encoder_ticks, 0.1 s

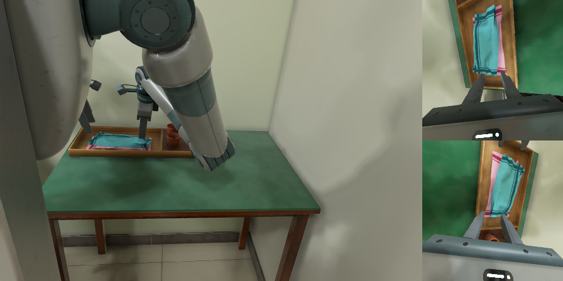R joints 25 24 -26 104 27 -92 126, 648 -224 108, 39 9 -92, 92 -11 38, 47. L joints 62 14 -83 83 -134 70 -23, 696 -27 108, 37 -16 -92, -92 6 -38, 47. Torso joints 845. Base. Camera -385 -221 591, 86 -23 -45, -21 -97 9
2334,2320,1750,3232,2350,1001,3482,47,2755,2212,1098,2995,520,2841,1781,47,845,0,0,2048

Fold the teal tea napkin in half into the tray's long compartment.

2341,2331,1758,3302,2400,865,3518,57,2771,2235,1103,3100,590,2956,1824,58,845,0,0,2048
